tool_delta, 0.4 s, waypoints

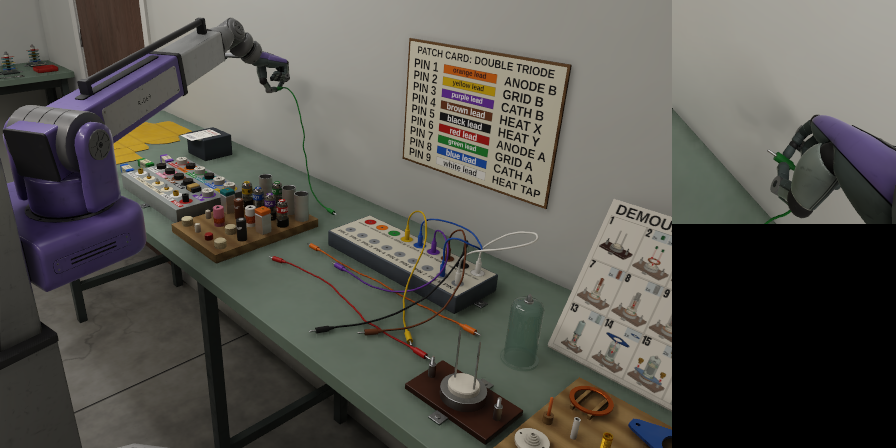R -162 422 1771, 29 96 -3, 66 -18 73, 0, tips 18 37 104, 19 59 104, 7 33 70, -8 29 64, -17 31 57. Base. Camera 708, 0 43 90, 100 -1 0

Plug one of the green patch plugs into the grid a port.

R410499479465477488500t500505497i501496497m500500500r500500500l501500500 B500500500
